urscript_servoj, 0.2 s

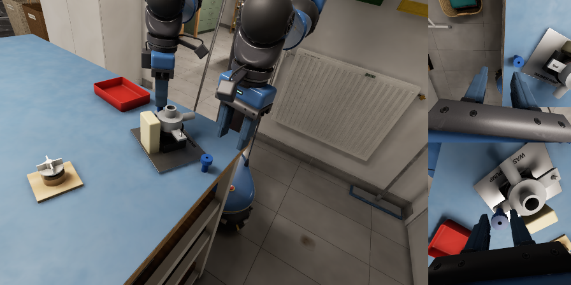R joints -21 26 77 0 -103 76, 558 -31 113, 0 0 -100, 81 58 0, 36. L joints -2 34 69 0 -103 166, 630 192 137, 0 0 -100, -28 -96 0, 42. Torso joints 804. Base. Camera 1025 274 418, -76 -23 -61, -41 90 17
servoj([-0.3691, 0.4606, 1.3413, 0.0020, -1.8014, 1.3222]) # right
rq_move(156) # right
servoj([-0.0434, 0.5885, 1.2040, -0.0015, -1.7904, 2.9017]) # left
rq_move(142) # left
set_torso([0.804])
set_base([0.000, 0.000, 0.0000])

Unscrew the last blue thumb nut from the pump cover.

servoj([-0.3685, 0.4614, 1.3397, 0.0027, -1.7996, 1.8014]) # right
rq_move(205) # right
